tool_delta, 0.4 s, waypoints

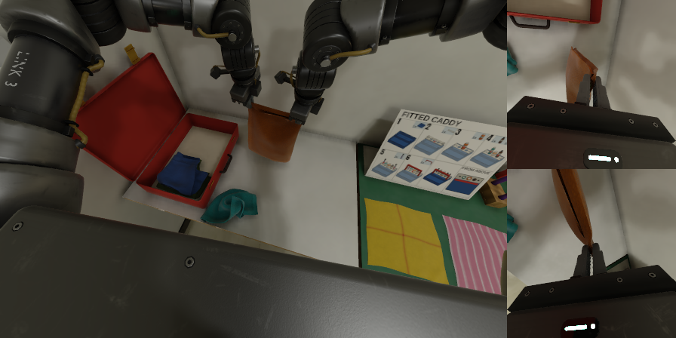R 151 389 437, 10 93 34, 42 -35 84, 7. L -14 389 516, 10 93 35, 42 -35 84, 7. Base. Head 10 58. Camera 1498, 0 85 53, 100 0 0

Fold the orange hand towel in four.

R543516517499500480499 L540489507500500480499 B500500500 E502497
